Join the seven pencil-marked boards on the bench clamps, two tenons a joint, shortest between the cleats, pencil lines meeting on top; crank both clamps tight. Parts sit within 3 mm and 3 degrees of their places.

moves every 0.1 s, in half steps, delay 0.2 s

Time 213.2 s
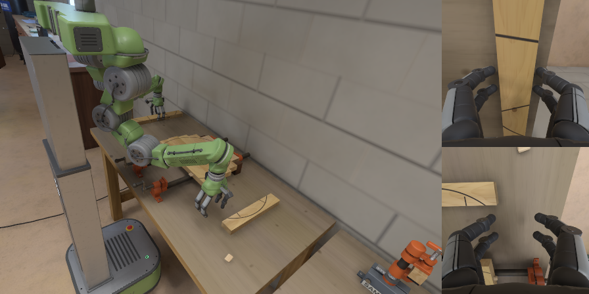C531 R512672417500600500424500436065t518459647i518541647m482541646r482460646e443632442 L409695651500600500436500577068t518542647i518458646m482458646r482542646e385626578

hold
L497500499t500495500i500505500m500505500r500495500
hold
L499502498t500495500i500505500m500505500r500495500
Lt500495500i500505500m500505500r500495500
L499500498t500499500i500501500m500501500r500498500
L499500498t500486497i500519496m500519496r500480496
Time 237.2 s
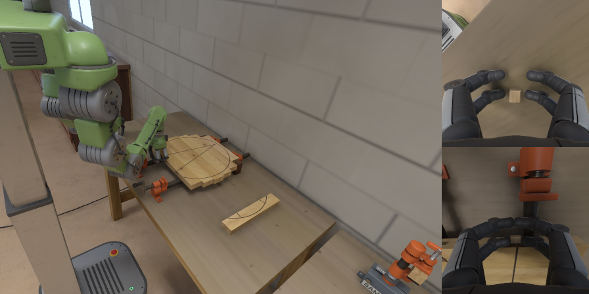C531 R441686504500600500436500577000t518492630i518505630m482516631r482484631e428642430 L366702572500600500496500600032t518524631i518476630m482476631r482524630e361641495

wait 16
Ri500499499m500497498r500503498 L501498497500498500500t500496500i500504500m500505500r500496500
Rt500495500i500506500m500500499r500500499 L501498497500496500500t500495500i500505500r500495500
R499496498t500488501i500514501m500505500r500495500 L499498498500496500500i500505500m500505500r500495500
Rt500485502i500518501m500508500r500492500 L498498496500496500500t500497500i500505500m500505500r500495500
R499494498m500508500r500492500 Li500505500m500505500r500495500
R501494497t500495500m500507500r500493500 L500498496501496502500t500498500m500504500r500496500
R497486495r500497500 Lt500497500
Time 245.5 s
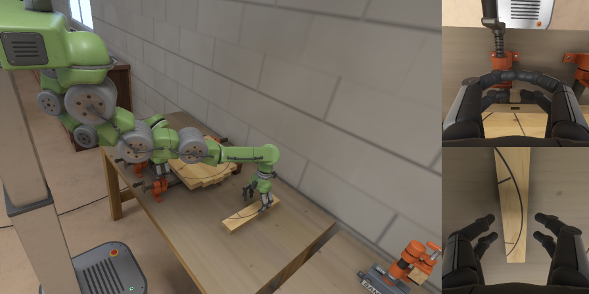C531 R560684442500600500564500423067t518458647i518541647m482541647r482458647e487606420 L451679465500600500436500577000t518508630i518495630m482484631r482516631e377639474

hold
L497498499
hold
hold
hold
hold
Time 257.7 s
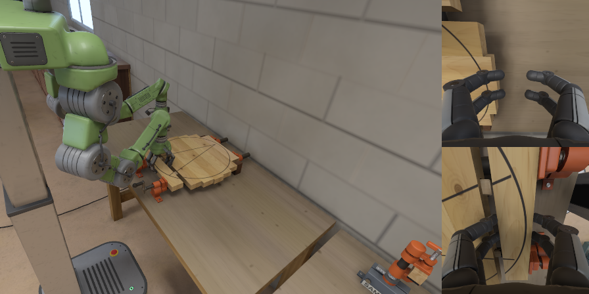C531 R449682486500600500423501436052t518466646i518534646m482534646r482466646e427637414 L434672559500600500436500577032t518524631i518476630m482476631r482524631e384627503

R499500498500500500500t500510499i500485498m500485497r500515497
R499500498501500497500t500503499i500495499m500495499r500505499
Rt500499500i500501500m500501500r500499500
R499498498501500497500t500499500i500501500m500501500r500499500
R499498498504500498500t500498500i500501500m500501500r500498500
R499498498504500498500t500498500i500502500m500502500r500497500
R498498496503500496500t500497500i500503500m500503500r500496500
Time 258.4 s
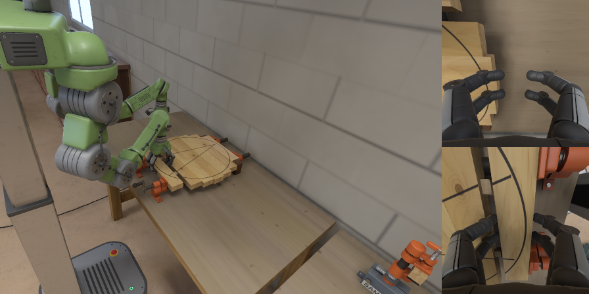C531 R449682486502600502423503436057t518464646i518537646m482537646r482465646e426637413 L434672559500600500436500577032t518524631i518476630m482476631r482524631e384627503

R498496496503500494500r500496500
R498496496507500492500r500496500
R498496496509500488500r500498500
R494496494516500483500r500499500
R494494494518500479500
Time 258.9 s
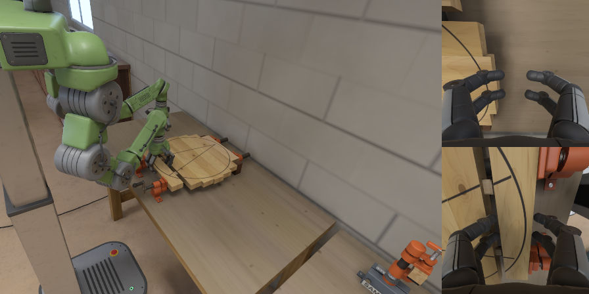C531 R449681486507600506424509436062t518461646i518539646m482539646r482461646e425639409 L434672559500600500436500577032t518524631i518476630m482476631r482524631e384627503

R497494495516500480500
R502494499513500486500
R505496504507500492500
R507498508
R509500509
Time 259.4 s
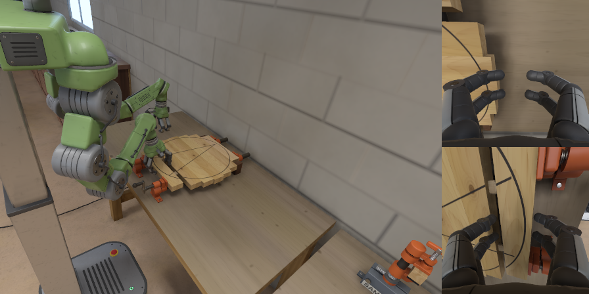C531 R449680486522596518427529438062t518461646i518539646m482539646r482460646e423641401 L434672559500600500436500577032t518524631i518476630m482476631r482524631e384627503

R508500507
R511500508i500498500
R513500507
R514498509m500498501
R514498509
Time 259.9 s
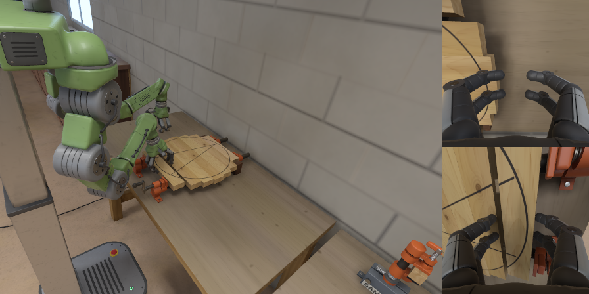C531 R452680488523596518427529439064t518461646i518541646m482541646r482460646e423641404 L434672559500600500436500577032t518524631i518476630m482476631r482524631e384627503

Ri500497500
R503498501m500497500
R494492494501500502500i500495501m500495500
R487484489496500505500
R489472488486500517500i500495500
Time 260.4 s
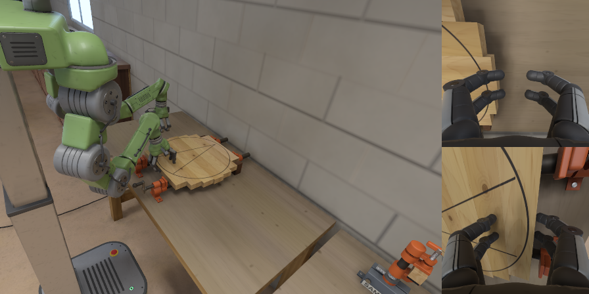C531 R453680490523596518427529438065t518461646i518542646m482542647r482460646e424641405 L434672559500600500436500577032t518524631i518476630m482476631r482524631e384627503

R494464494477500528500i500499500m500500499
R500462500475500529500i500502499
R501470502479500525500m500502500
R500482500488500516500i500502500
hold
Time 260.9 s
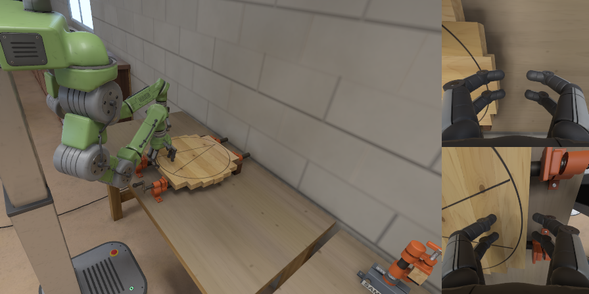C531 R451672488505600503424506436061t518461646i518538647m482538646r482460646e428633417 L434672559500600500436500577032t518524631i518476630m482476631r482524631e384627503

hold
hold
hold
hold
hold
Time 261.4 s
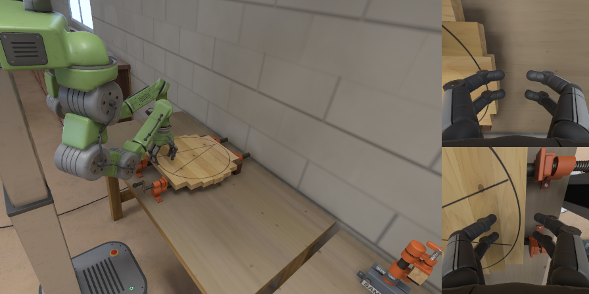C531 R451671488500600500423500436063t518461646i518540647m482540647r482460646e428632418 L434672559500600500436500577032t518524631i518476630m482476631r482524631e384627503

R499494498 L499494498e500492500
R498480496e500478500 L499480498e500478500
R498466496e500464500 L499464498e500462500
R498458496e501458502 L498456496e500456500
R499458498e501460502 L498460496e500460500
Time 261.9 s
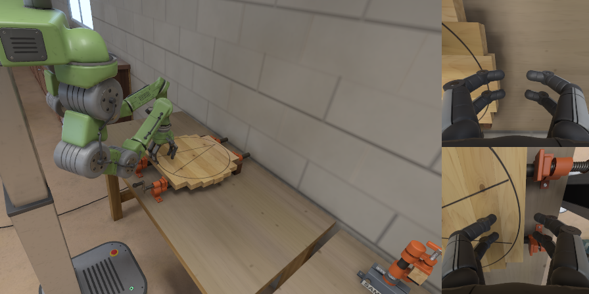C531 R451667488500600500423500436063t518461646i518540647m482540647r482460646e428628418 L434668559500600500436500577032t518524631i518476630m482476631r482524631e384623503

R499472498e501474502 L499472498e500474500
Re501490502 Le501490502
hold
hold
hold
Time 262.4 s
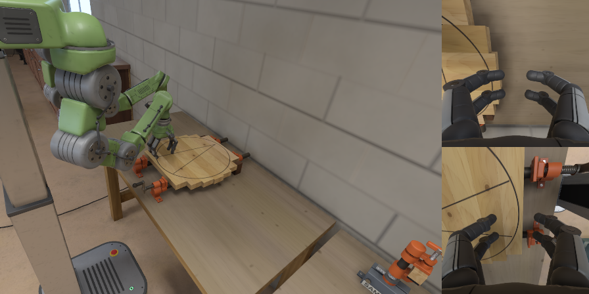C531 R451662488500600500423500436063t518461646i518540647m482540647r482460646e428622418 L434663559500600500436500577032t518524631i518476630m482476631r482524631e384617503

hold
B498500500
B489500500
B475500500
B461500500
R490492490 B449500500
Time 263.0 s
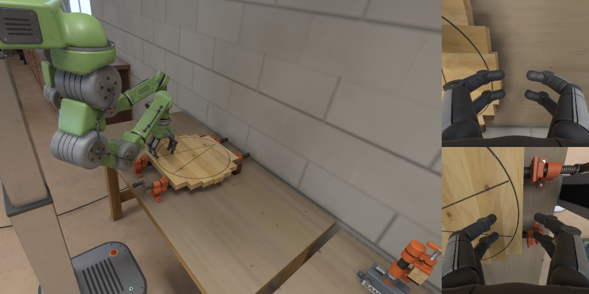C531 R449662486499600500423499436063t518461646i518540647m482540647r482460646e425622415 L432663557499600500436500577032t518524631i518476630m482476631r482524631e380617500

B441500500
B437500500
B437500499
B441500499
B450500500
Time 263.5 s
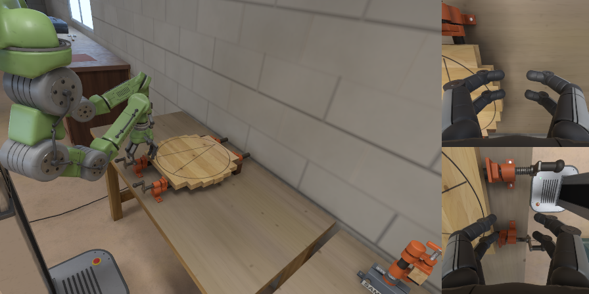C531 R426661467500600500423500436063t518461646i518540647m482540647r482460646e402622396 L409662539500600500436500577032t518524631i518476630m482476631r482524631e357617481

B462500500
B475500500
hold
hold
hold
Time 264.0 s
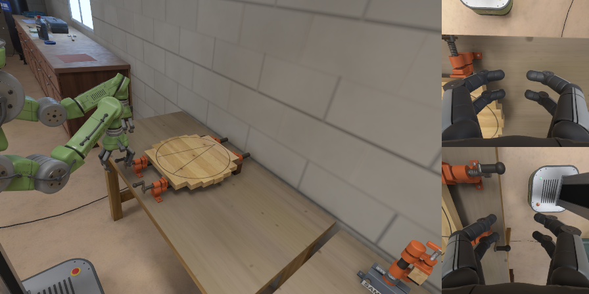C531 R410661454500600501423501436063t518461646i518540647m482540647r482460646e388622385 L393662525500600501436500577032t518524631i518476630m482476631r482524631e344617470

hold
hold
hold
L493494492
hold
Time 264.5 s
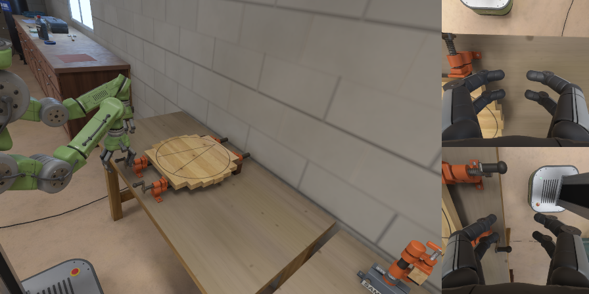C531 R412662455500600500423500436063t518461646i518540647m482540647r482460646e388622385 L395663526500600500436500577032t518524631i518476630m482476631r482524631e344617470

hold
hold
hold
Lt500521510i500505504m500507503r500496504
Lt500516510i500495504r500506504
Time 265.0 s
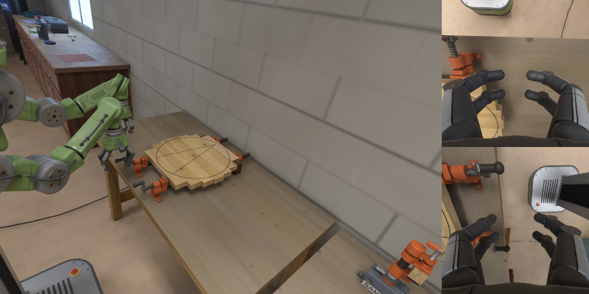C531 R412662455500600500423500436063t518461646i518540647m482540647r482460646e388622385 L394663526500600500436500577032t518524631i518476630m482476631r482524631e344617470

Lt500523508i500495504m500507503r500505504
Lt500530502i500485504m500507503r500515504
Lt500530500i500484503m500508503r500516503
Lt500527497i500483502m500508502r500517502
Lt500523495i500483501m500508502r500517501
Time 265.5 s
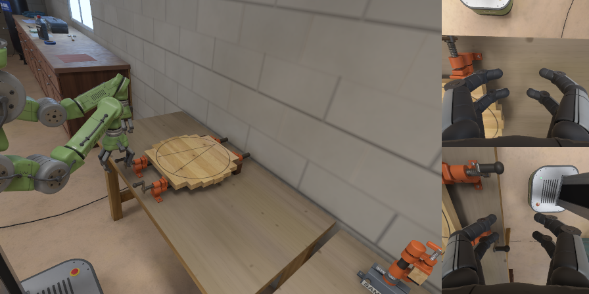C531 R411661455500600500423500436063t518461646i518540647m482540647r482460646e388622385 L394662526500600500436500577077t518560643i518467637m482484635r482533637e344617470

Lt500520494i500486501m500508502r500514501
Lt500514494i500489501m500508501r500511501
Li500492501m500507501r500509501
Lt500504498i500493501m500503502r500507501
Lt500502500i500493501m500500503r500507501
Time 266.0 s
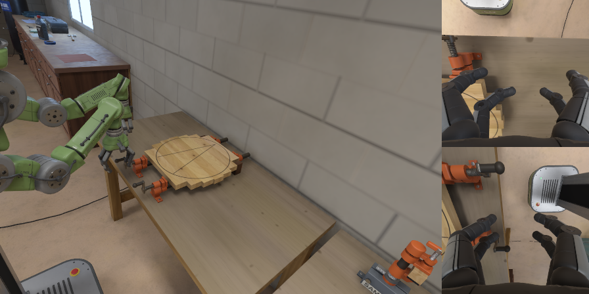C531 R411662455500600500423500436063t518461646i518540647m482540647r482460646e388622385 L394662526500600500436500577126t519592635i518445639m482496639r482556639e344617470

Rt500488500i500511500m500491500r500489500 Lt500502500i500494501m500498504r500507501
Rt500487501i500515500m500489502r500486500 Lt500504498i500494501m500497504r500507501
Rt500486500i500518499r500483499 Lt500506496i500494500m500496504r500507500
Rt500481498i500519497m500490502r500481497 Lt500507495i500494500m500496503r500507500
Rt500478495i500519496m500488500r500481496 Li500494500r500507500
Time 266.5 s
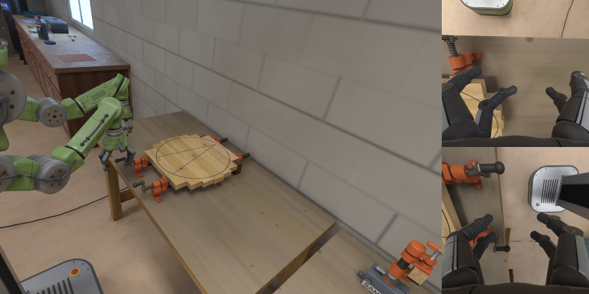C531 R411662455500600500423500436085t518450647i518551647m482532648r482450647e388622385 L394663526500600500436500577126t519598633i518435640m482495644r482567641e344617470

Rt500481495i500519494m500487499r500481494 Li500494500r500507499
Rt500486496i500517494m500487498r500484495 Lt500499500i500494500r500507499
Rt500490497i500513495m500487498r500488496 Li500494500r500507499
Rt500492498i500509497r500492498 Lt500498501i500494499r500506499
Rt500492497i500507498r500493498 Lt500498501i500493498r500506498
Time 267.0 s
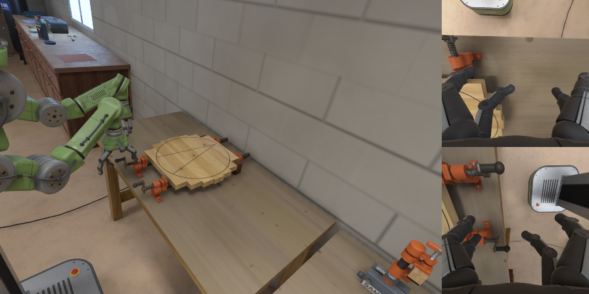C531 R411662455500600500423500436126t518422642i518578640m482515648r482423640e388622385 L394663526500600500436500577126t519603629i518425640m482492646r482578640e344617470

Rt500493497i500506498r500494498 Lt500498501i500493498r500506498
Rt500493497i500506498r500494498 Li500494499r500506498
Rt500494497i500506498r500494498 Lt500498501i500495498r500506498
R500500496502500499500t500494496i500506497r500494497 L498498496500502500500i500494498r500506498
R507504487509500491500t500494496i500506496r500494497 L499496485505512504500i500494497r500506497
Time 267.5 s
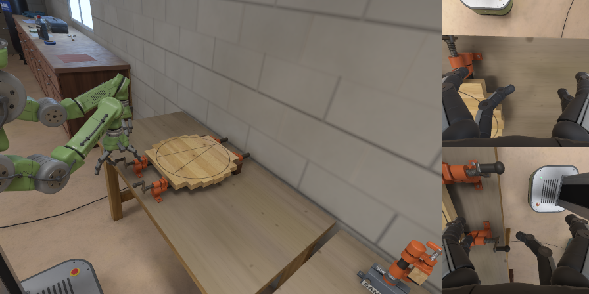C531 R411662455500600500423500436126t518410637i518590637m482508647r482412637e388622385 L394662526500600500436500577126t519600630i518415638m482492646r482588637e344617470

R514508475515500481500i500506496r500494497 L497492470511526508500i500495498r500506497
R523514458526500468500t500497498i500505497r500495497 L494488451519542510500i500495498r500506496
R532518446535500459500t500497498i500504498r500495497 L492486439525554512500i500495498r500506496
R538520439541500453500t500499498i500504497r500494496 L492486430529562512500i500495497r500506496
R539520438541500450500t500500499i500504497r500495496 L492484430533564510500i500494496r500505496
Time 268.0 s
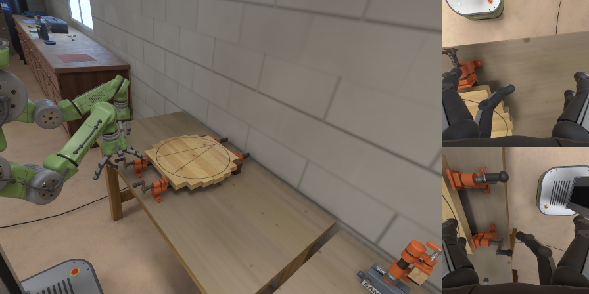C531 R417665448520596517426527438126t518402632i518600631m482508647r482402632e383630368 L393661518495599513460486591126t519598631i518405634m482492646r482599632e340618461

R539522442541502450500 L490488431532566505500i500494496
R535524452537500455500r500499499 L491494432530566502500
R521532471525500471500 L489512433531564499500i500497497r500504496
R506536490 L488528436531564495500
R500528500 L486538437530566488500
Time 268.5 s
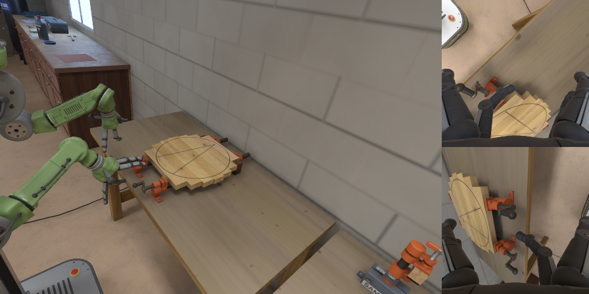C531 R426669436552574543443567453126t518401631i518604628m482508647r482397628e374630334 L392658502505592539511460591126t519598631i518398629m482492646r482600632e320624444

L486538437528566485500
L486536437526564481500i500499500r500503497
Re500498500 L488536440522560481500e381494478
Re500496500 L490544456514544483500e415500482
L495548473508526489500r500502498
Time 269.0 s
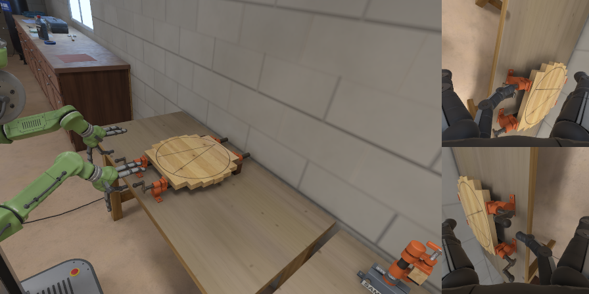C531 R427674436554571545445570455126t518402631i518604628m482508647r482397628e374630333 L390666486541577549550436558126t519598631i518396627m482492646r482603629e287625435

L499532489
L501514497
hold
hold
hold
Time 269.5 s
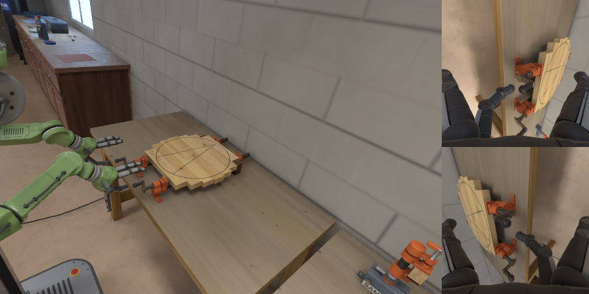C531 R427674436554571545445570455126t518402631i518604628m482508647r482397628e374630333 L389674481554571545555430546126t519598631i518396628m482492646r482603629e281625434

hold
hold
L502500504
R501500502 L502502504
hold
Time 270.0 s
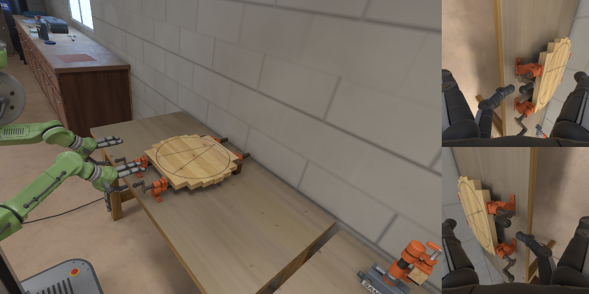C531 R427674436554571545445570455126t518402631i518604628m482508647r482397628e374630333 L389674481554571545555430546126t519598631i518396628m482492646r482603629e281625433

hold
hold
R515502519 L515502519i500499499r500501499
R532506538501500497500 L530506538
R541506546 L538508550i500499499
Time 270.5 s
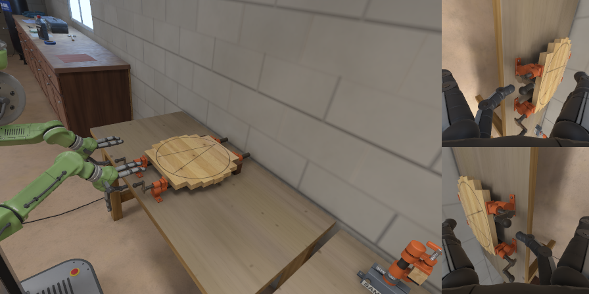C531 R428674437554571545445570455126t518402631i518604628m482508647r482397628e374630335 L390674482554571545555430546126t519598631i518396628m482492646r482603629e283626433

R540504540 L537506544502502499500
R540492510 L538492511i500499499
R537484476 L537480476
R538490452 L538486452
R540506447 L540502447i500499499
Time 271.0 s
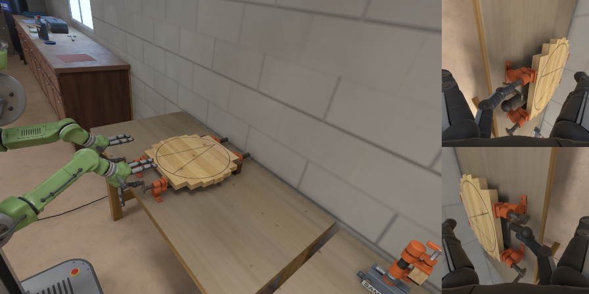C531 R439673441554571545446571455126t518402631i518604628m482508647r482397628e372633344 L401673487554571545555429545126t519598631i518396627m482491647r482602630e293630434

R536532453 L538526452m500501500
R529552466 L532548462
R518564483m500501500 L519564481i500499499
R503568501 L504570498498500501500
R484562520 L485564519i500499499
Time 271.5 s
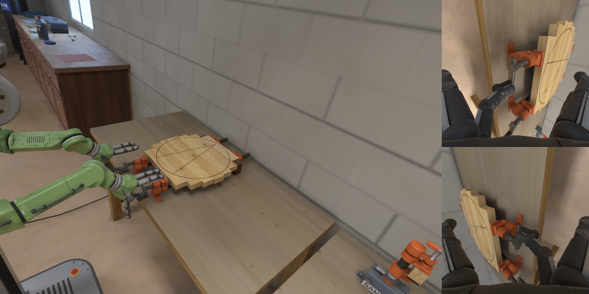C531 R446682433554571545446571455126t518402631i518604628m482507646r482397628e364633344 L408682478554571545555429545126t519598631i518395627m482493646r482602630e298633441

R471552534500498500500 L472552533i500499499
R461530546 L461534546i500499499
R456510553 L455514551i500499499
R456484553 L456488553i500499499
R461464546 L462466548
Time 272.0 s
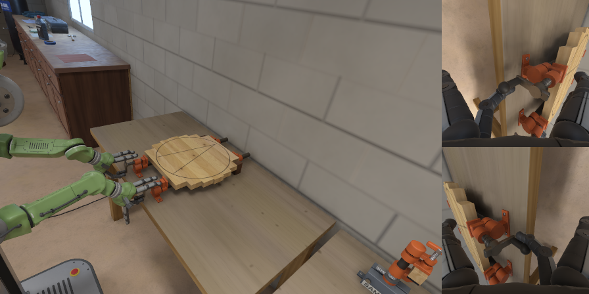C531 R438693443554571545446571454126t518402631i518604628m482509647r482397628e372636345 L400693488554571545555430545126t519598631i518394626m482492647r482602630e296633436

R472444533 L473448535
R485434519 L484436520
R502430499 L499430503
R517434482m500498500 L514432483m500502500
R531448465 L529446466
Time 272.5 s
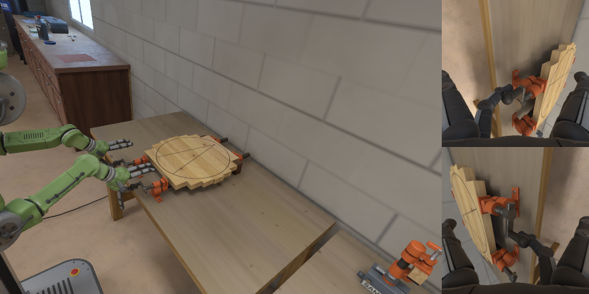C531 R433680449554571545446571454126t518402631i518604628m482512647r482397628e376635347 L395681494554571545555430545126t519598631i518393625m482489648r482602630e294630430

R539466454 L539462454
R545490449m500497499 L545486449m500502499
R545512449 L547508448
R539536454 L541532453
R529554466 L531550465
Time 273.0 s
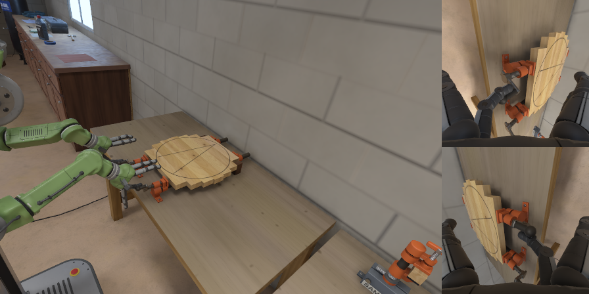C531 R443674438554571546446571454126t518402631i518604628m482510647r482397628e368633344 L405673483554571545555429545126t519598631i518393625m482490647r482602630e296631438

R516566483 L516564483
R500568500 L504568498
R484562520m500499500 L486564517
R472550536 L472554533
R461530546 L461534546m500501500
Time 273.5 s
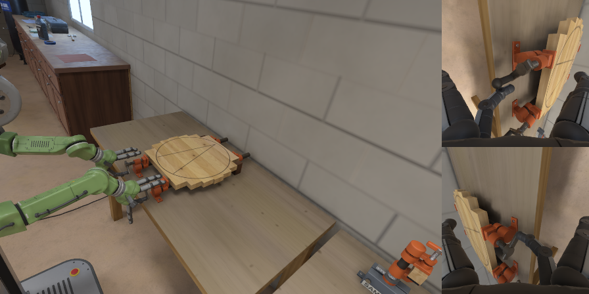C531 R445690436554571545446571454126t518402631i518604628m482508647r482397628e366634345 L408690481554571545555430545126t519598631i518393625m482492647r482602630e299634440

R455510551 L455514551
R458484552 L455490551
R462464548 L460468549
R473444535 L472446536
R485434519 L485434522m500502499
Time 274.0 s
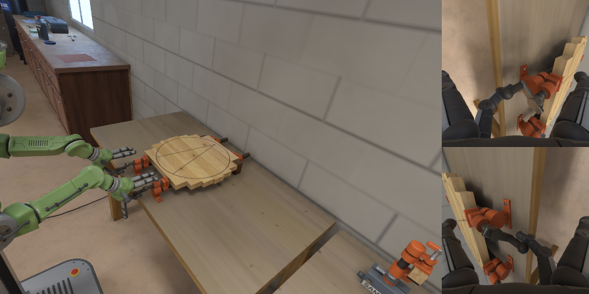C531 R436690447554571545446571454126t518402631i518604628m482509647r482397628e375636347 L398691492554571545555430545126t519598631i518393625m482491647r482602630e295632432

R502430499 L501430502m500502499
R516434483 L514432483
R529448466m500497499 L529444466
R539466454 L539462454
R544490447 L545486449
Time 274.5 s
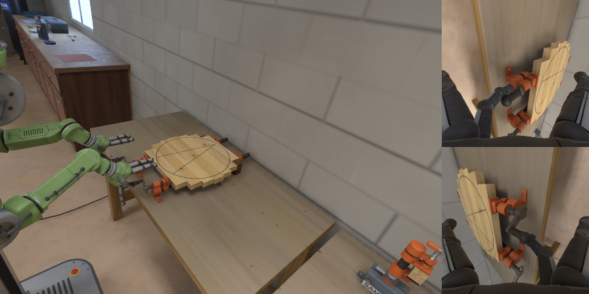C531 R438674445554571546446571454126t518402631i518604628m482511648r482397628e374634346 L400674491554571545555430545126t519598631i518393625m482489647r482602630e294630432

R544510447m500498499 L545508449
R538532457 L539528454m500502500
R528544467 L529540466m500501500
R516546480 L516544480
R507540492 L507540492m500499500
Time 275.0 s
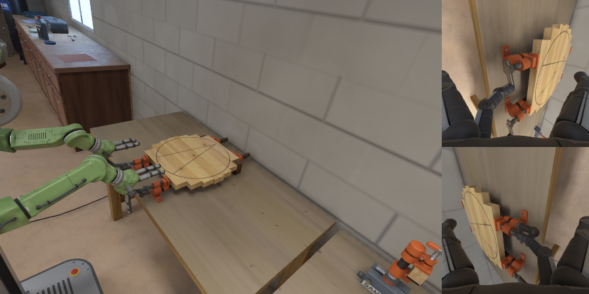C531 R447678435554571546446571454126t518402631i518604628m482508647r482397628e366633346 L409677480554571545555430545126t519598631i518393625m482492647r482602630e299633440

R502524499 L501526497
hold
hold
R498500501
hold
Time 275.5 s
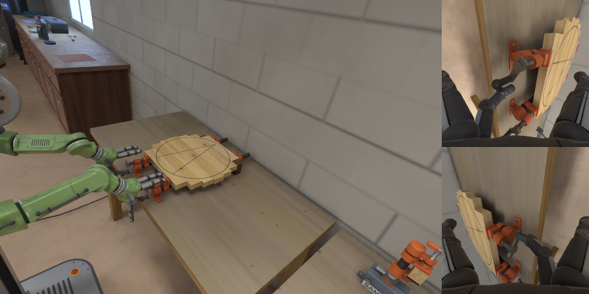C531 R448683434554571545446571454126t518402631i518604628m482508646r482397628e365634346 L410683479554571545555430545126t519598631i518393625m482492646r482602630e300634441

hold
hold
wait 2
R497516504 L495516503
R493532508 L493534508
R484544520 L484548520
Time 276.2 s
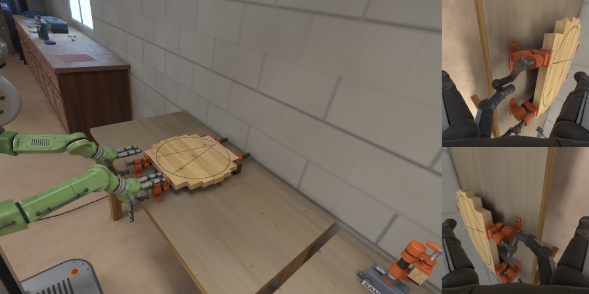C531 R448684434554571545446571454126t518402631i518604628m482508646r482397628e365634346 L410684479554571545555430545126t519598631i518393625m482492646r482602630e300634441

R472546533 L476548531
R464532547 L465534544
R458510552 L458512552
R458484552 L456486553
R461462546 L459466547
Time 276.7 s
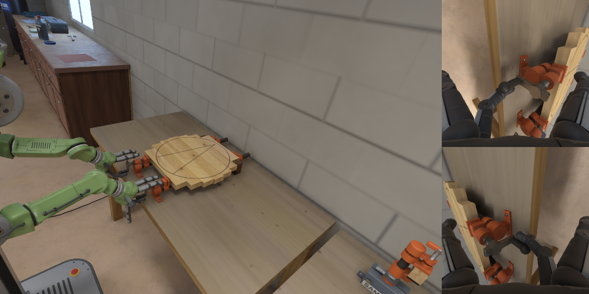C531 R441693443554571545446571454126t518402631i518604628m482509647r482397628e372636347 L403693488554571545555430545126t519598631i518393625m482491647r482602630e297634436

R472444533 L473446535
R487432518 L485434519
R504430498 L502430499m500503499
R516436480 L517432482m500503499
R530450463 L531446465
